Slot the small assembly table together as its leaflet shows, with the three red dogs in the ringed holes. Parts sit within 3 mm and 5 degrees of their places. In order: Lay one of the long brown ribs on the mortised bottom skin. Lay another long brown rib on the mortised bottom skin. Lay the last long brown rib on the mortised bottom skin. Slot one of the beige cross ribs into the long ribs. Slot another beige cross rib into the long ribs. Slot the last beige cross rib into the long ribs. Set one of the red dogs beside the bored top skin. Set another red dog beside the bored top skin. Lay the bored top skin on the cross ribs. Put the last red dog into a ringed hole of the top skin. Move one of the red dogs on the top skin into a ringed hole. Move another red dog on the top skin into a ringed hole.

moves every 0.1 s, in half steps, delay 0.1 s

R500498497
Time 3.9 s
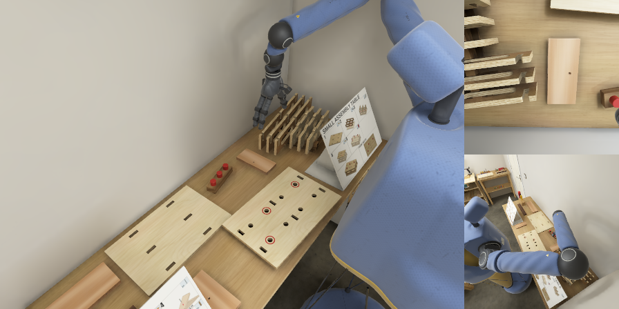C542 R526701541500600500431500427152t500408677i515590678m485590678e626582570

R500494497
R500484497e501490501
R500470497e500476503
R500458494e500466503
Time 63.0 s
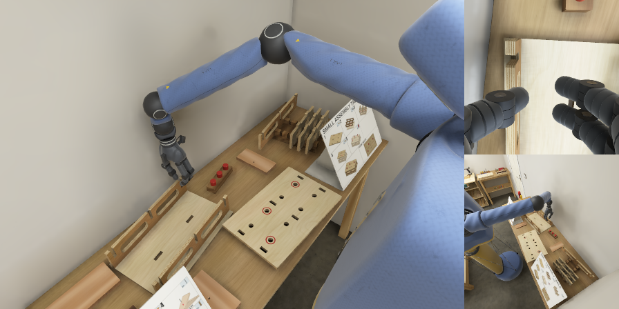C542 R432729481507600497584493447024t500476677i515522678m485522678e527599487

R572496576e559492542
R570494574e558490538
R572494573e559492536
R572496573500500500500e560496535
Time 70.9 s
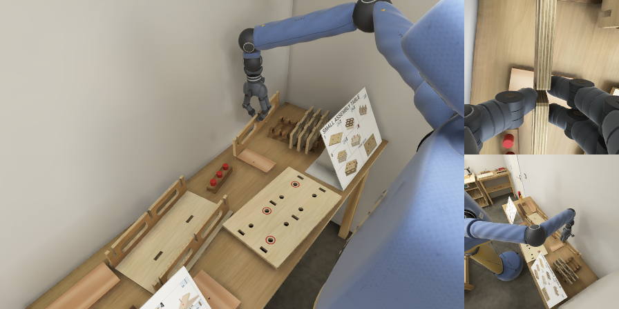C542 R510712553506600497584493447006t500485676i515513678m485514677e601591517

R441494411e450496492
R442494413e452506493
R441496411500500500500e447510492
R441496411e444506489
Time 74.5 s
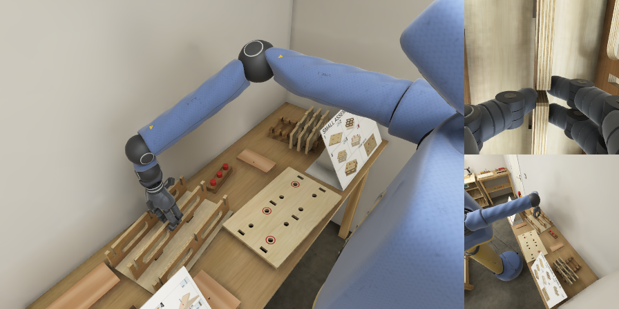C542 R424738431507600497584492447006t500485676i515513678m485514677e509605470

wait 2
R500496497
hold
R499496499501500499500
R496502499
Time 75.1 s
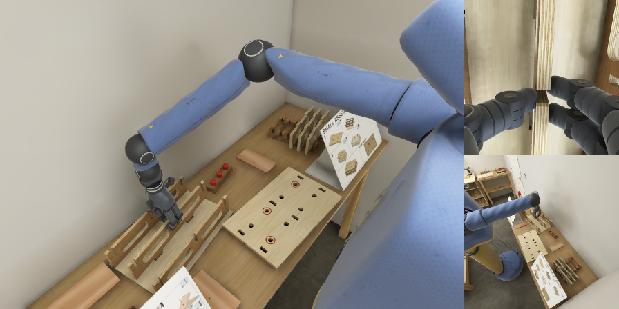C542 R424738432507600497584492447006t500485676i515513678m485514677e509605470

R493510499501502499500
R496512499
R499510499
R501508499
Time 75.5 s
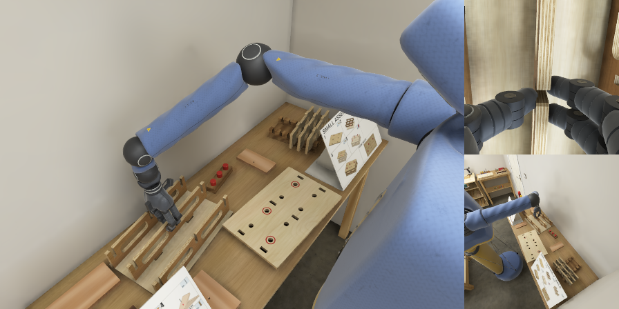C542 R423741432508600497584492446006t500485676i515513678m485514677e508607468

R501508499
R501510499
R500512497
R500512497
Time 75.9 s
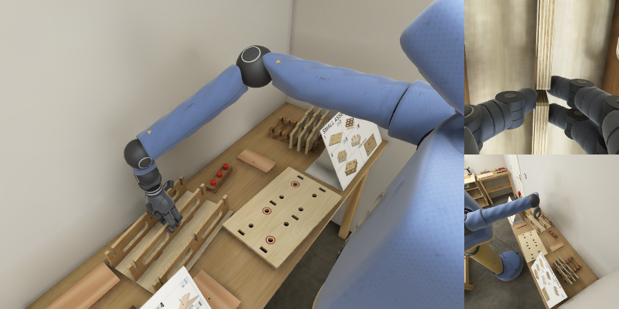C542 R423743432508600497584492446006t500485676i515513678m485514677e508609468

R500512497
R500514497
R500514497
Rt500524489i500478490
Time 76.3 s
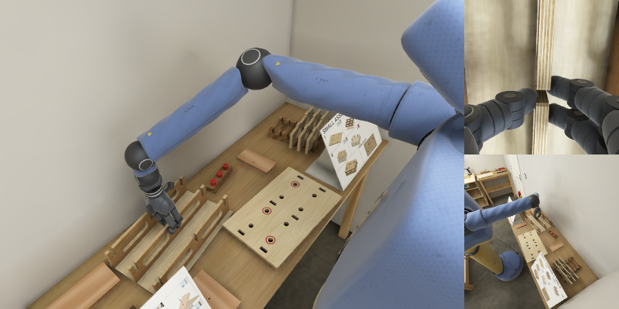C542 R423745432508600497584492446005t500486676i515513678m485514677e507610467

hold
hold
R503508497t500512495i500488496m500490497
R503504497t500500499i500499500m500499500
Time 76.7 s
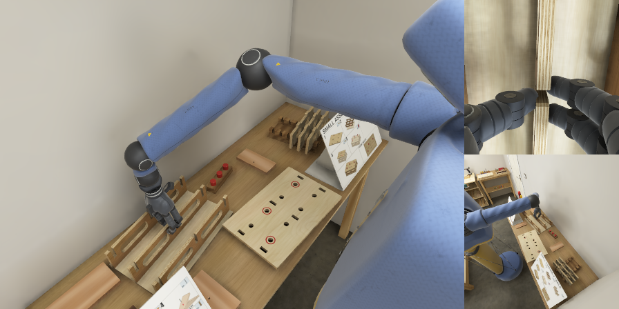C542 R423745432508600497584492446005t500486676i515513678m485514677e507610467

R503500497t500499500i500501500m500501500
R501498496t500498500i500503500m500503500
R501494496t500497500i500504500m500504500
Rt500494500i500508500m500506500
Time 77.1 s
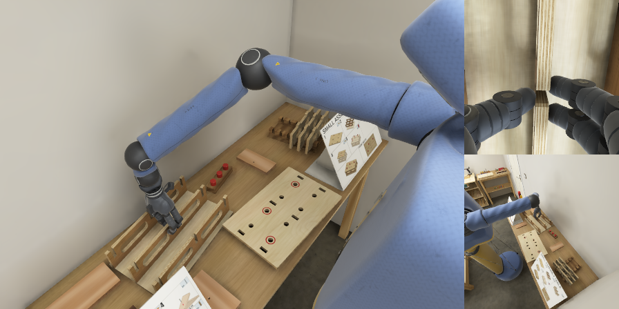C542 R423745432508600497584492446010t500483676i515515678m485516678e507610467

R501492499t500493500i500506500
R501486499t500496500
R500470497m500502500
R504454501
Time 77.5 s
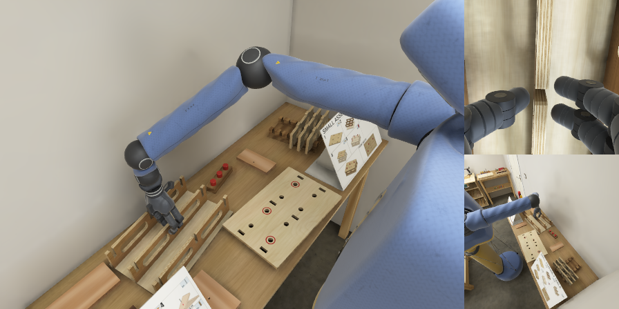C542 R423743432508600498584492446023t500476676i515522678m485521678e508609468

R522442518
R545442537
R565460553
R578484565499500501500e570480566
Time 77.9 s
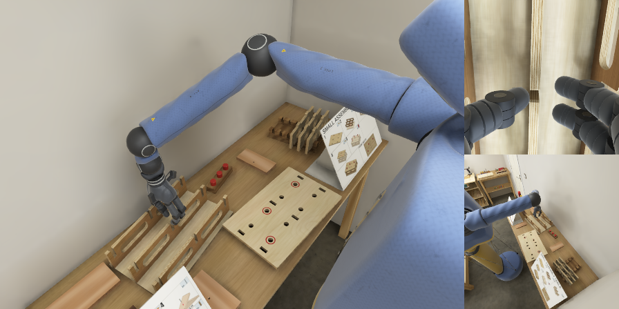C542 R430731438508600498584492446024t500476676i515522678m485522678e517599478

R580494570
R581496568
R580492567
R581496565
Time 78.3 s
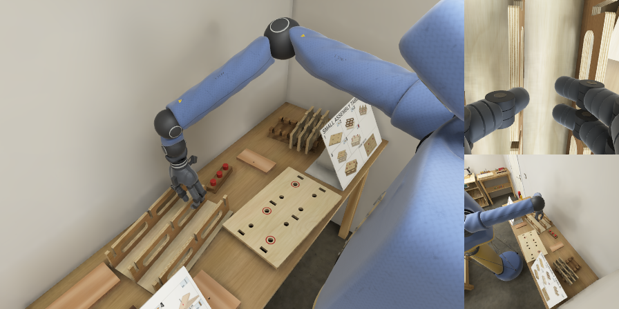C542 R445730452506600497584493446024t500476676i515522678m485522678e531596490

R580496567500500500500e577490550
R581496568
R581494568
R581496565
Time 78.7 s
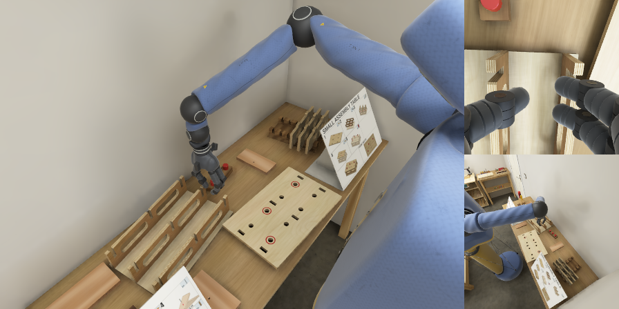C542 R463729468506600497584493446024t500476676i515522678m485522678e549593502

R580494567501500501500e580490534
R580494567
R580494567
R581496568
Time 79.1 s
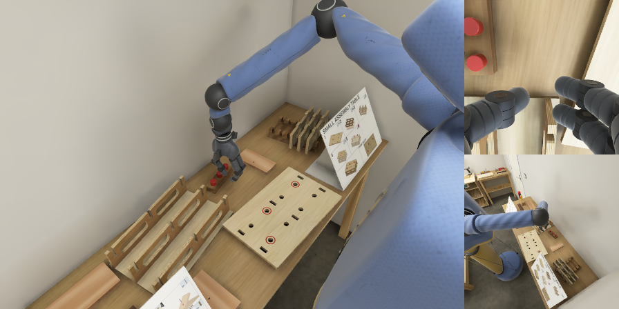C542 R482729483505600498584494446024t500476676i515522678m485522678e569591510

R581494568e586494523
R580494567501500501500e583488517
R578494566e583492514
R580494567
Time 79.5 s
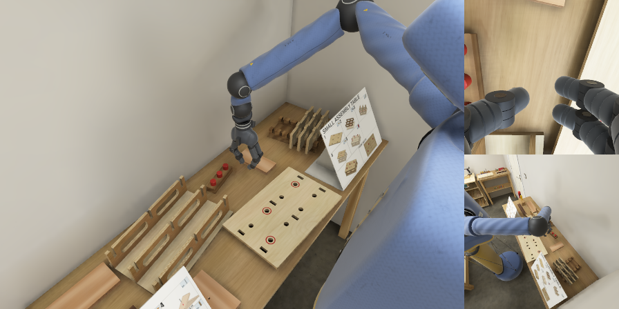C542 R500728499504600498584495446024t500476676i515522678m485522678e589589515

R581492568
R581494568
R580494567e589516507
R578494566501500501500e589526504
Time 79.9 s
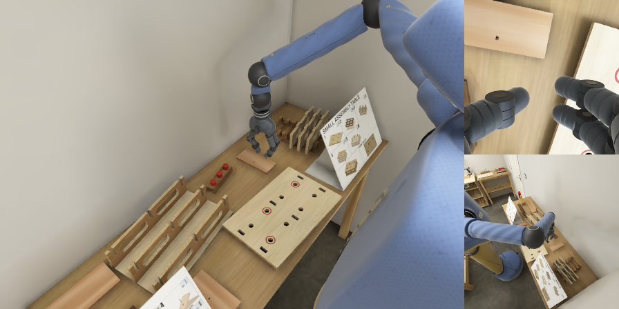C542 R518727515504600498584495446024t500476676i515522678m485522678e609588518

R580496567e582520500
R581496568
R578494568
R580492567
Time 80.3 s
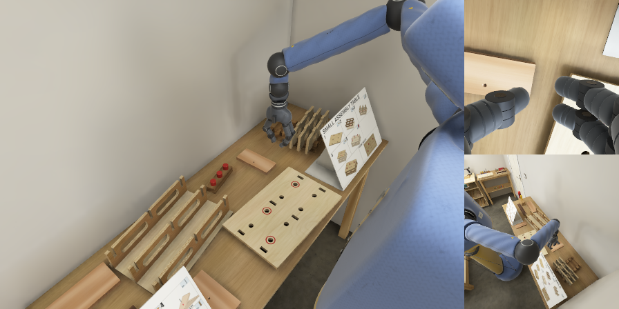C542 R536727531503600498584496446024t500476676i515522678m485522678e629592518

R580492567501500501500e563504491
R580494567e559502490
R580494567e553506490
R579494568e559528490
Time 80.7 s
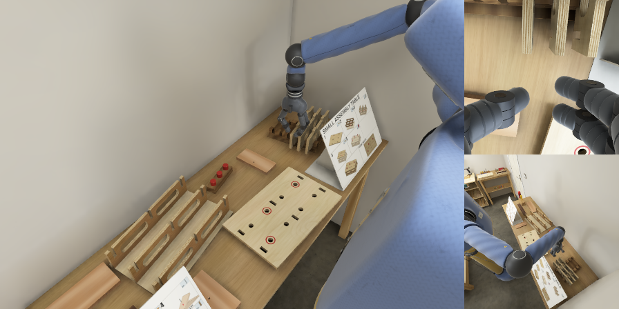C542 R556726548502600498584497446024t500476676i515522678m485522678e648592515

R579492568503500500500
R583496567
R580492567
R580492567
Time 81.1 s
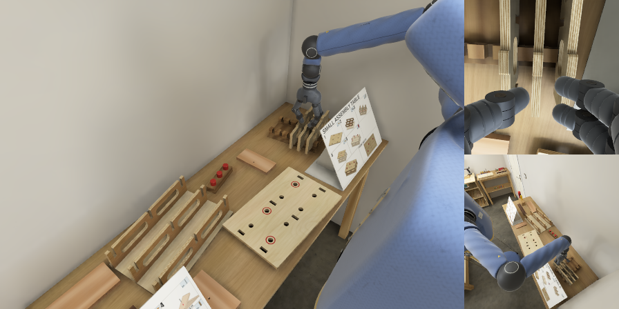C542 R572726562502600498584498446024t500476676i515522678m485522678e657596513

R577494564501500501500
R571498559e515506495
R549510541e500502500
R525518520e487510505
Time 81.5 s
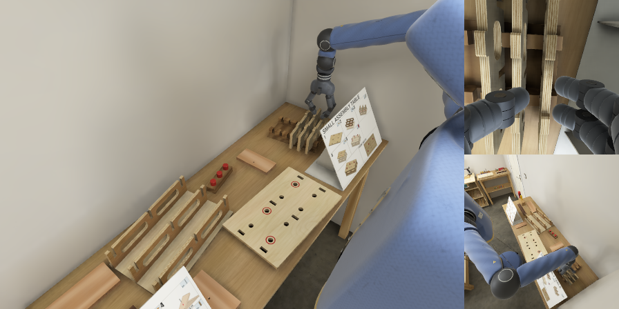C542 R591726578501600498584499446024t500476676i515522678m485522678e664597511

R510514507
hold
hold
hold
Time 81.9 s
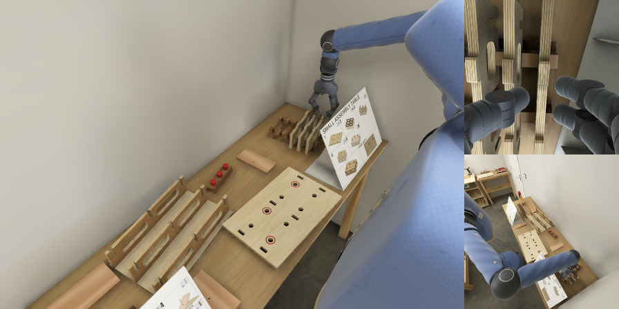C542 R593729580501600499584498446024t500476676i515522678m485522678e664598511

hold
hold
R500498494
hold
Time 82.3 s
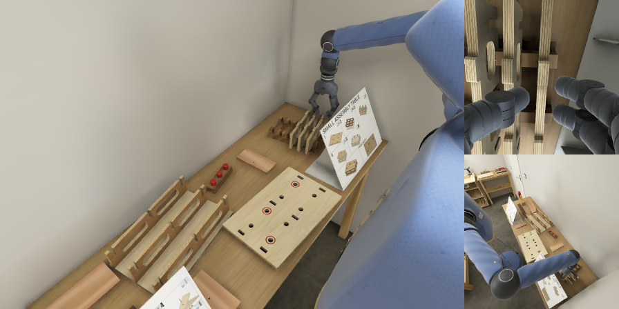C542 R593729580501600499584498446024t500476676i515522678m485522678e664598511

hold
hold
R501512493e490520505
R503530491e493534504
R503536494e493534504
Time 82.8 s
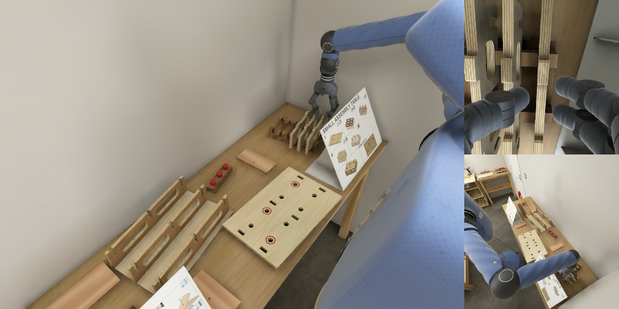C542 R593730580501600499584498446024t500476676i515522678m485522678e664599511

R501534496e489522506
R500532497
R500526497
R500514494t500500501
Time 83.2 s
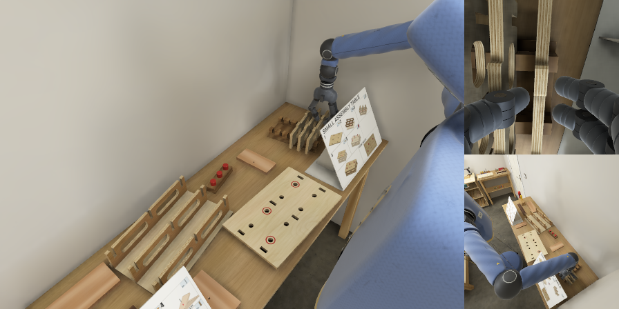C542 R594739579502600499584498446024t500476676i515522678m485522678e663604512

hold
R500498497t500499501
hold
Rt500504500i500495500m500496500
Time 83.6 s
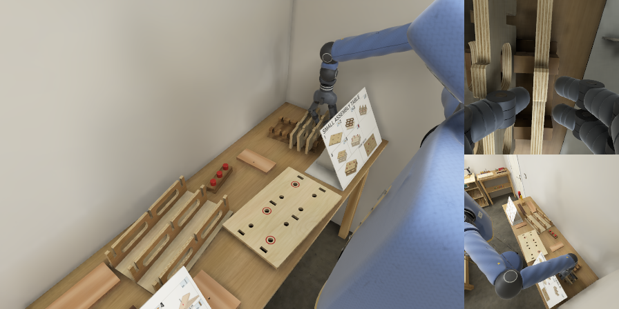C542 R594741579501600499584498446023t500477677i515522678m485522678e663605512

Rt500505500i500494500
Rt500505500i500494500m500496500
Rt500505500i500494499m500496500
Rt500505500i500494500m500496500
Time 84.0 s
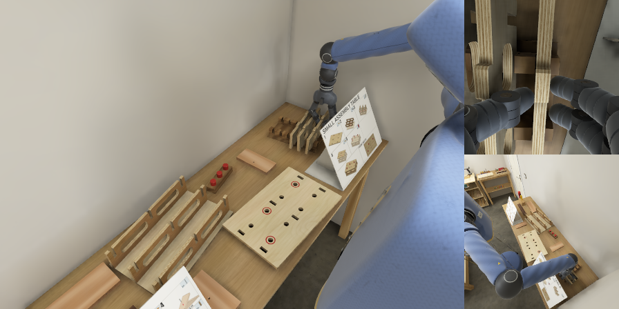C542 R594741579501600499584498446013t500482677i515516678m485518678e663605512

Rt500502500i500494500m500496500
Rt500500499i500500499m500495500
Rt500500499m500495500
Rt500503499i500497499m500500499
